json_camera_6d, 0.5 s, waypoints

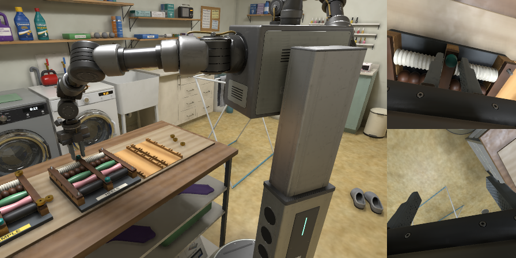R 378 -344 1122, -1 92 40, -93 13 -34, 110. L -488 111 998, -1 92 40, 66 -30 69, 28. Base. Camera 582, 1 -92 -40
{"right": {"position": [0.378, -0.344, 1.122], "rotation": [0.363, 0.377, -0.852, -0.932, 0.135, -0.337], "gripper": 0.110}, "left": {"position": [-0.488, 0.111, 0.998], "rotation": [-0.747, -0.272, 0.606, 0.665, -0.296, 0.686], "gripper": 0.028}, "base": [0.000, 0.000, 0.000]}

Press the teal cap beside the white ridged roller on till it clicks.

{"right": {"position": [0.378, -0.344, 1.122], "rotation": [0.363, 0.377, -0.852, -0.932, 0.134, -0.337], "gripper": 0.110}, "left": {"position": [-0.488, 0.097, 0.993], "rotation": [-0.748, -0.274, 0.605, 0.664, -0.297, 0.686], "gripper": 0.028}, "base": [0.000, 0.000, 0.000]}
